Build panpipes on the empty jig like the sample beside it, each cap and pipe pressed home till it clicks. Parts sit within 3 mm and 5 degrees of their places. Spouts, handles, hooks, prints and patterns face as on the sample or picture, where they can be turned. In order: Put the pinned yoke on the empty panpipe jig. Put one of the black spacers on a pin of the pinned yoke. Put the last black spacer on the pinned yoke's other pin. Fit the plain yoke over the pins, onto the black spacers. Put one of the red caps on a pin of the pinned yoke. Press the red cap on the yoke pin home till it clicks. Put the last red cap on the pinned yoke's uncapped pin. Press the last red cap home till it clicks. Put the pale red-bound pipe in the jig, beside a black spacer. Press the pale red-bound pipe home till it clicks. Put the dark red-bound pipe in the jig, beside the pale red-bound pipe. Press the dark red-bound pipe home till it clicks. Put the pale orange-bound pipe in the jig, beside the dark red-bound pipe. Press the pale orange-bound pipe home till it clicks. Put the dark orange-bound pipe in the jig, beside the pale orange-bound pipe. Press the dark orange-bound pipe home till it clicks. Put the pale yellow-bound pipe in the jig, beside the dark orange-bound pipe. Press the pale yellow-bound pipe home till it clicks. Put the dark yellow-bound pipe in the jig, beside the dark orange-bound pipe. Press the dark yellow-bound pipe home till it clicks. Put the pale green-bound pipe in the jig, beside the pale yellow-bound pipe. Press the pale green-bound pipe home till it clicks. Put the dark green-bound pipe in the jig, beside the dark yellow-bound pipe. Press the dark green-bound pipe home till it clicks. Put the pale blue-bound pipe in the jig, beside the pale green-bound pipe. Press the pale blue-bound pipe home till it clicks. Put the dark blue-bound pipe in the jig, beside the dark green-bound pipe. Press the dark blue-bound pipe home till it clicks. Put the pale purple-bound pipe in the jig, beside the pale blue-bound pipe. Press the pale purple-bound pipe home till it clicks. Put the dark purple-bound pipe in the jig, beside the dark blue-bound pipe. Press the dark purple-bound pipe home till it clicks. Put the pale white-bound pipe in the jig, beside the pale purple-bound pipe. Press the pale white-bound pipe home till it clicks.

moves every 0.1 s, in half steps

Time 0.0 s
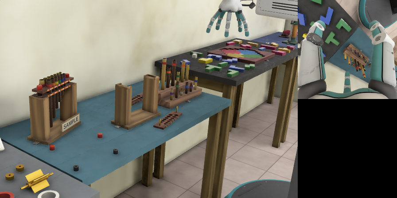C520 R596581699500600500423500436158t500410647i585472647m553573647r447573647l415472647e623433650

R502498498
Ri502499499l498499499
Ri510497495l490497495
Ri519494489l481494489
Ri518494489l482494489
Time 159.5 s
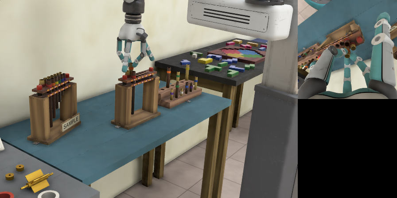C520 R490600601500600500412500548010t500488646i600468640m508511646r492511646l400468640e529446575

R504516501t500503498i499500500m498497498r502497498
R502506500t500499500i501500500m501500500r500501500
Ri500500501m501501500r500501500
Ri498501501r500501500
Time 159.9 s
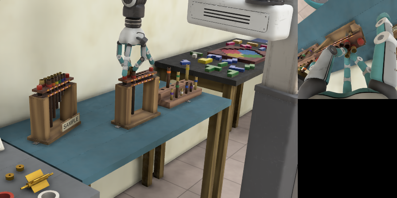C520 R490603601500600500412499548013t500486646i600468640m509512646r491512646l400468640e528448576

Rt500500499i500500501m500501500r499501500
Rt500498499m501502499r499502499
Ri503499498r499502499
Rm501501500r499501500
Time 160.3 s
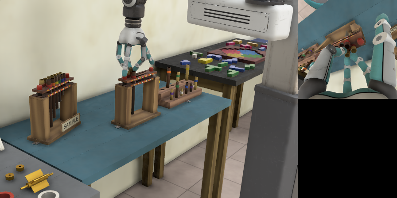C520 R490603601499600500412499548016t500484645i599468641m510513646r490513646l400468640e528448576

Rt500499501i507498495m501501501l494498496
Rt500497501i507497494m501502501r498502501l491497493
R497490503t500493501i509497493m503505500r497505500l491497493
R488482508t500490500m505508500r495508500l493498494
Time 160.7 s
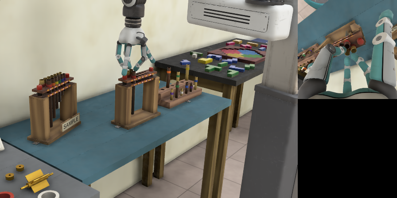C520 R490602602500600500412499548022t500481646i604466637m511515646r489515646l394465635e528448576

R477484513t500488500i507498494m507510500r493509500l494498494
R465494519t500490501i507498494m506509501r494508501l496499497
R472500516i504499497l496499496
R488504508i504499496r498503500
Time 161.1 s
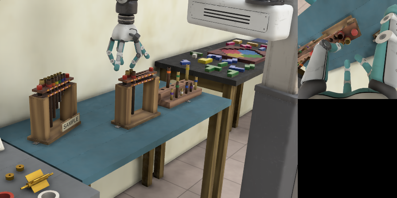C520 R484600605500600500412500548045t500469647i611464631m518525647r482524647l390464632e527450576

R500508502t500499500i502499498m501501500l497499497
R504512499
R504516499
R504522499
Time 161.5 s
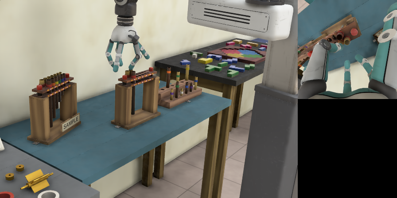C520 R483602605500600500412500548046t500470645i613463629m519526647r481526646l387463629e526451577

R504522499
R502520500t500496503
Rt500494504
Rt500493504
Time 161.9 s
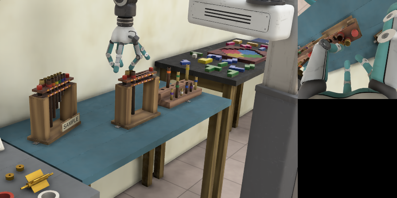C520 R484603605501600499412501548045t500472644i613463629m519526647r481526646l387463629e526452577

Rt500492505
R502504502t500492505
R502486502t500492504m499499500
R510456510502504502500t500500501m497496500r502497500
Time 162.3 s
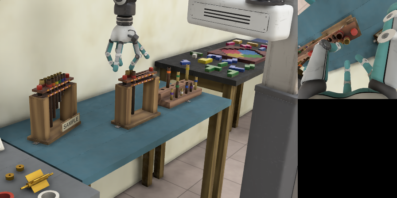C520 R483601605501600500412501548049t500466648i613463629m519526647r481526646l387463629e526451577

R521428523502508502500t500508499m495493500r504494500
R537436545502518502500t500512499m494491500r506491500
R553466565500526502500t500512499m497495500r506492500
R560496577500530500500t500506500m497495500r503496500
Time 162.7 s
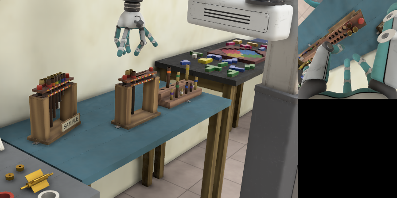C520 R490590615499600500419500559030t500476647i613463629m513518647r486519647l387463629e535443579

R562512580500532500500t500502499m499498499
R560520579500532500500t500505498i499500501m496494498r503496498l502501502
R560520579502532500500t500502500i500500499m499499500r501498500l501500500
R562520578502532500500t500504498i499500501m497497498r502497498l502500501
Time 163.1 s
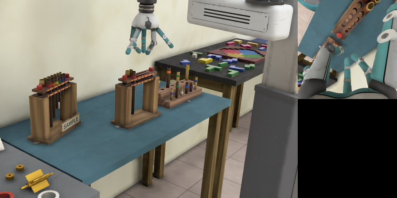C520 R503594633499600500436500577021t500482646i612463630m511514646r489515646l388464630e541447589

R562520578500532500500t500507497i497501503m496495497r504495497l505501505
R562520580500532498500t500499501i503499497m501501501r500501501l499499499
R562520580500530498500i502499498m502502502r499502502
R560520577502530500500
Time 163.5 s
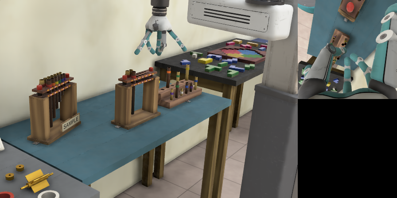C520 R515598648500600500454500589016t500484645i611464631m509513645r490513645l390464631e548453600

R560520577502532500500i502499498
R554532572502528500500i501500499l499500499
R546550560500524500500
R530552538500516500500
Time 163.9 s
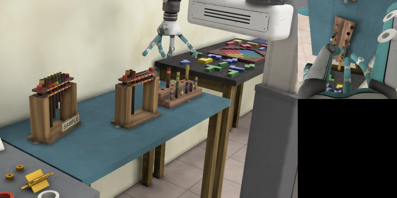C520 R528606666499600500477500597022t500481647i612463630m511515647r489515647l388463629e554463609

R515544516
R503524503502502498500
R500508498
hold
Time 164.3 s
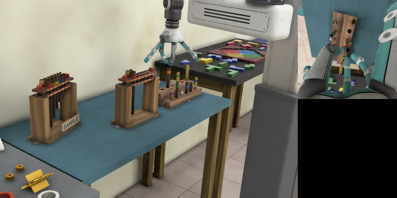C520 R530613669500600500480500598022t500481647i612463629m511515647r489515647l387463629e554469612

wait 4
R500498498
hold
R500498498
hold
hold
R502512498
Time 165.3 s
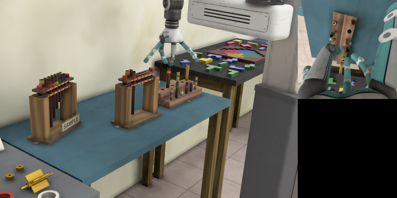C520 R529613668500600500480500598022t500481647i612463629m511515647r489515647l387463629e554469612

R502524498
R502528498
R502524498t500502500m499498500r501498500
R502514498t500505500m497496500r503496500
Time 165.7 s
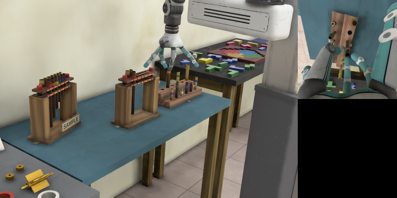C520 R530619668500600500480500598022t500481647i612463629m511515647r489515647l387463629e554473613

R502504498t500505500
R500500498t500506500m496496500r503495500
Rt500502499m498498499r501498499
Rt500505497i498501502m496495497r503496497l501501502
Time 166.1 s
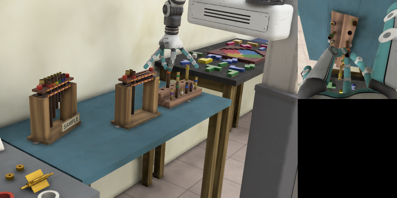C520 R530619668500600500480500598012t500486647i612463629m508512648r491511647l387463629e554474613

Rt500510493i494502505m494492494r506493494l504501503
Rt500512492m493491493r507491493l506502505
Ri494502505m493491493l506502505
R502494498t500512493i494502505m493490493r507491494l506502505
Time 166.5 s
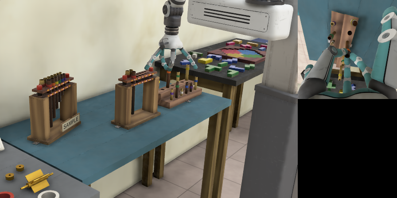C520 R530620668500600500480500598010t500488645i607465634m508511646r492510646l392465633e554474613

R502478498i494502505l506502505
R502456498t500513493i494502504m493489493r507490494l506502504
R500428498i494502504l506502504
R499408494i494502504l506502504
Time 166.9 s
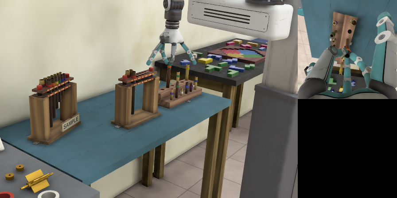C520 R530611668500600500480500598009t500488646i600468640m508510646r493510646l399467638e555467611

R490404479t500513492i493502504r507490493l507502504
R483410459l507502504
R472422440l507502504
R467434429i496501502l506502503
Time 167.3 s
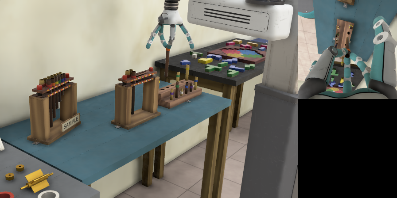C520 R527593662500600501480499598009t500488646i594470643m508510646r493510646l406469642e555450601

R464440422
R462442422
R462444422
R463444420i498501501
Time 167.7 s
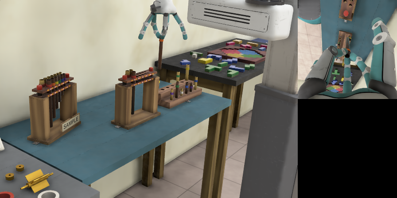C520 R518580645500600501480499598009t500488646i591470645m508510646r493510646l411471645e553437588

R463446420
R463450420
R461454417
R460458415
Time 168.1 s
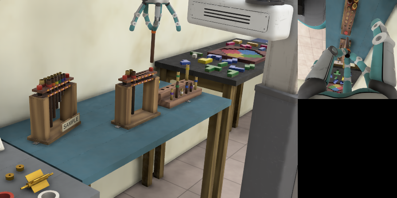C520 R509568625500600501480499598009t500488646i589471645m508510646r493510646l411471645e553428574

R458466413
R460476413
R464508422
R470542434
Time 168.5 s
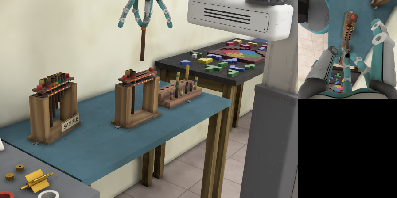C520 R499564606500600501480499598009t500488646i589471645m508510646r493510646l411471645e552425564

R481552459
R493542484
R503522497
hold
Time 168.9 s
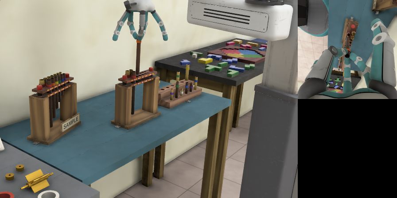C520 R496573600501600500480500598009t500488646i589471645m508510646r493510646l411471645e546428565

hold
hold
hold
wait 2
R504498501
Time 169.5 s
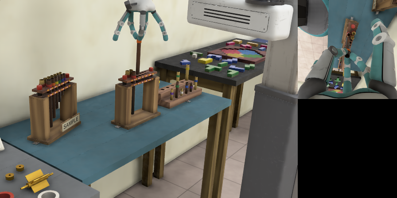C520 R497573600500600500480500598009t500488646i589471645m508510646r493510646l411471645e546428565

hold
hold
hold
R502502500
R500506498
